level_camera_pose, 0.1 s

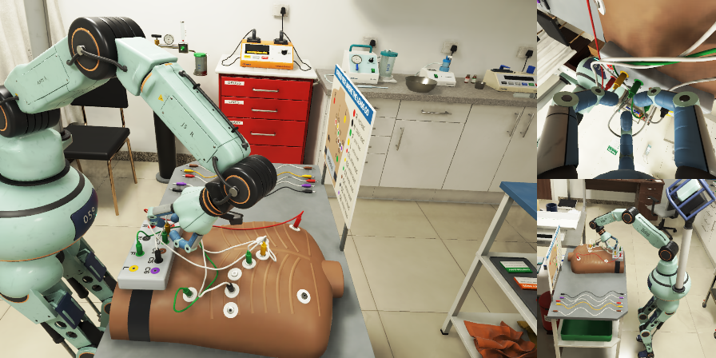R -179 473 591, -66 67 32, -29 17 -94, 24, tips 0 -21 133, 17 10 132, -18 10 132. Base. Camera 631, 3 50 86, 100 -6 0
R455618398434567532471517406024t500500500i500500500m500500500 B500500500

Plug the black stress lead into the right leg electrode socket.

R461613403436571530474517405026i501501500m498501500
